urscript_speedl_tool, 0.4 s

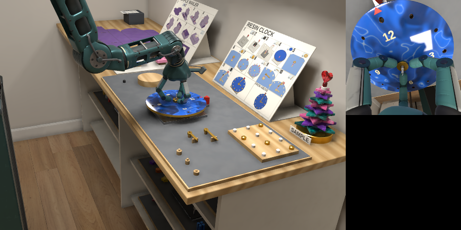R 31 576 1262, 0 100 0, -41 0 -91, 30, tips 0 -24 136, 20 12 136, -20 12 136. Base. Camera 1467, 2 45 89, 100 -4 0

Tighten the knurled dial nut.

speedl(in_tool([0.004, -0.002, -0.001, 0.00, 0.00, -1.88]), a=5)
rq_move(203)
set_thumb([0.000, 0.000, 0.000])
set_index([0.000, 0.000, 0.000])
set_middle([0.000, 0.000, 0.000])
set_base([0.000, 0.000, 0.000])
